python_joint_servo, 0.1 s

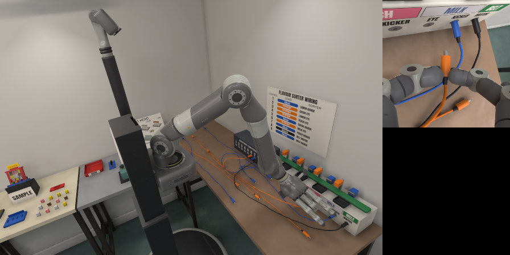R joints 42 51 8 115 44 -38 39, 545 -418 75, 38 -56 -73, -36 -82 44, 5, tips 0 -16 158, 30 98 176, 0 12 160, -30 94 177. Torso joints 844. Base. Camera -148 -779 882, 36 82 -45, 88 -46 -14
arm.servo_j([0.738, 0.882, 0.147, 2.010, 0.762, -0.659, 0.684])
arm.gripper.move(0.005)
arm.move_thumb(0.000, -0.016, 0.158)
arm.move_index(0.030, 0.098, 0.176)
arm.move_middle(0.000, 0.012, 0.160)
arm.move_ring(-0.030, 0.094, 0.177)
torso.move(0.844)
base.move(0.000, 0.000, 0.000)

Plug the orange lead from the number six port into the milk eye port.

arm.servo_j([0.885, 0.950, 0.230, 2.009, 0.462, -0.755, 0.782])
arm.gripper.move(0.000)
arm.move_thumb(0.000, -0.011, 0.155)
arm.move_index(0.030, 0.097, 0.176)
arm.move_middle(0.000, 0.002, 0.154)
